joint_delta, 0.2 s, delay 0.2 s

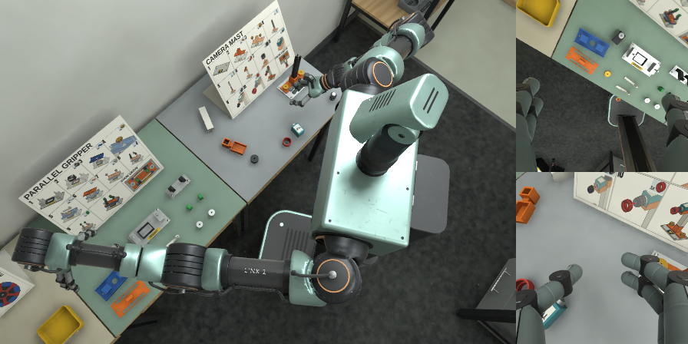R joints -62 60 92 39 17 106, 243 -504 113, 69 13 -71, 13 -99 -5, 41, tips 0 -30 145, 12 28 146, -12 29 147. L joints 72 8 33 2 -104 83, 696 316 407, 0 0 -100, 0 -100 0, 126, tips 0 75 145, 12 -74 147, -12 -74 147. Torso joints 937. Base. Camera 241 320 1434, 5 -33 -94, -97 -23 3

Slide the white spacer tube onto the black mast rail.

R516505602522298484501t500500500i500500500m500500500 L502500496500502500500 B500500500
